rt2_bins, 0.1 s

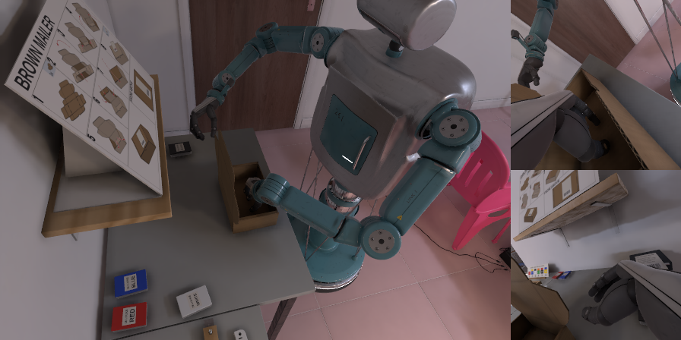R 494 -261 138, 15 87 -47, 99 -17 0, 20, tips 15 28 125, 21 64 126, 4 63 126. L 445 -20 17, 16 -4 -99, 21 98 -1, 17, tips 14 -25 123, 16 -69 124, 6 -44 73. Base. Camera 776 473 822, -38 -56 -73, -87 48 9

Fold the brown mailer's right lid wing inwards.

0 131 129 127 128 128 128 220 128 131 128 128 127 128 128 128 128 128 128 128 128 128 128 192 128 128 128 128 128 128 128 128 128 128 128 128
